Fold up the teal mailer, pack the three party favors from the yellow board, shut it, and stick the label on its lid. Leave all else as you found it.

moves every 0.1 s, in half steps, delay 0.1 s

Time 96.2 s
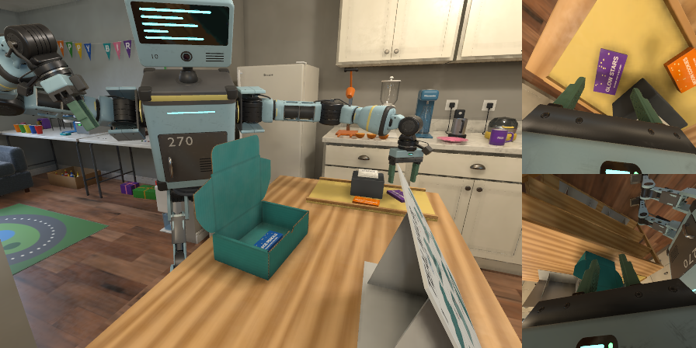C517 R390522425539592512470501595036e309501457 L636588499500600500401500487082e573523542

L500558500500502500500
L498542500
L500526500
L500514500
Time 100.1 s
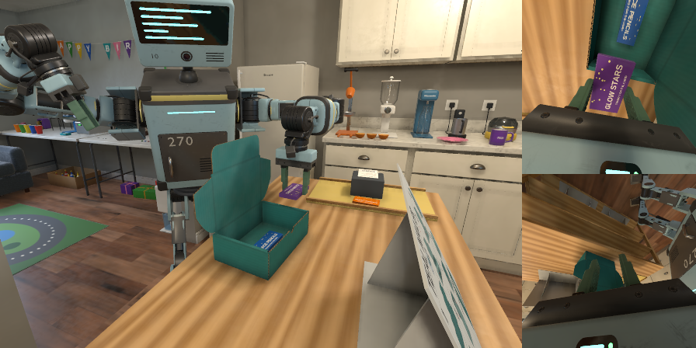C517 R390522425539592512470501595036e309501457 L522573438500600501414500551054e562518504

L421528407e423512409
L439560430e435528431
L466596462e460546464
L490604486e482550488
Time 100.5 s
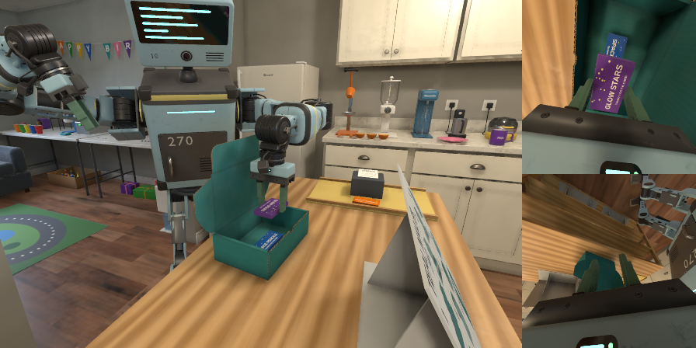C517 R390523425539592512470500595036e309501457 L505579419500600501414500551054e546521484

L500584498e494540498
L502556502
L502530502
L502512500500500500518
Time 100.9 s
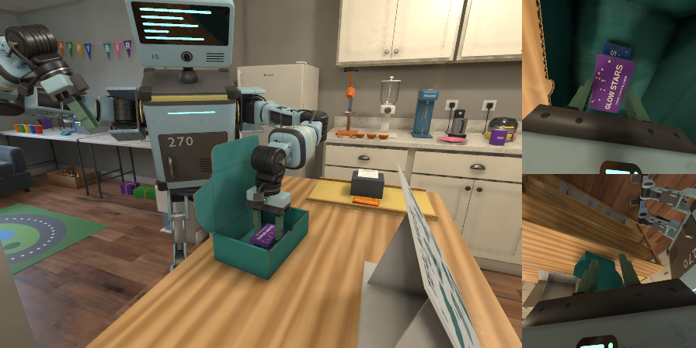C517 R391523425539592512470500595036e309502457 L504598418500600500414500551054e543530482

hold
hold
hold
hold
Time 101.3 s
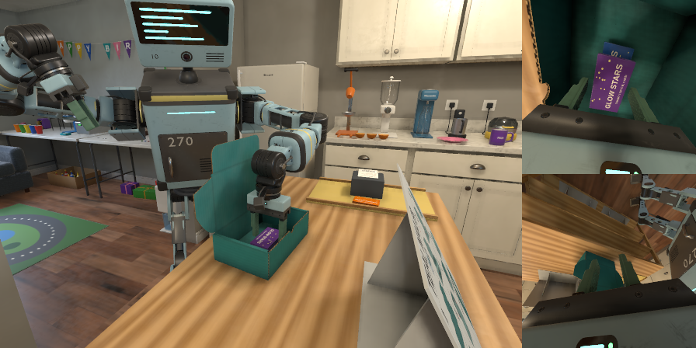C517 R390522425539592511470501595036e309501457 L504599418500600500414500551072e543531482

hold
L504440498
L514384498
L540370514e534434526
L566398541
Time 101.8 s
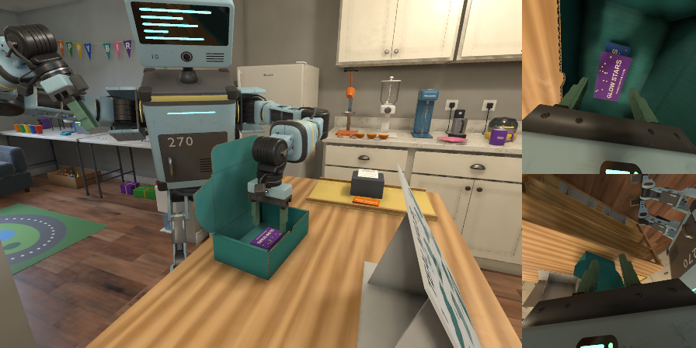C517 R390522425539592512470501595036e309501457 L505587417500600500414500551072e545526483

L592438561500498500500
L609476577500496500538
L617498585e571496607
L617500585502498500500
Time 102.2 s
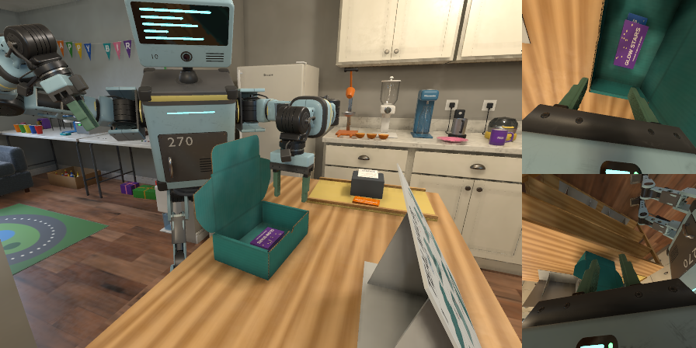C517 R390522425539591512470500595036e309501457 L523572429500600499413500550076e558519498

L615500585502498500500
L615502585500496498500
L615502585
L615502585502498500500
